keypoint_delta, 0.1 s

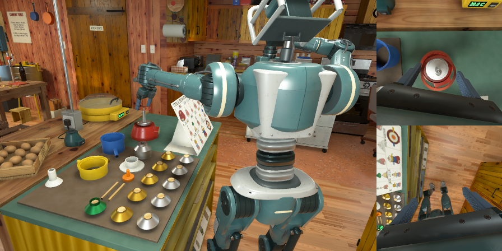R 394 190 1141, 0 100 0, 99 0 14, 110. L -251 376 1273, -30 94 18, 52 1 85, 85. Base. Camera 566, 1 36 93, 100 -3 0

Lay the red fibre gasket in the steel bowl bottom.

R500500500 L501534500493500492503500508 B500500500
